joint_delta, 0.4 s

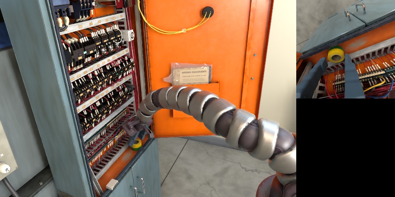R joints 3 26 15 8 10 15 -26, 797 -294 49, 47 -6 -88, 24 97 6, 69. Torso joints 212. Camera 157 630 833, 44 -79 -42, -89 -45 -7

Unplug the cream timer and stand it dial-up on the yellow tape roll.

R504441530556426468552500
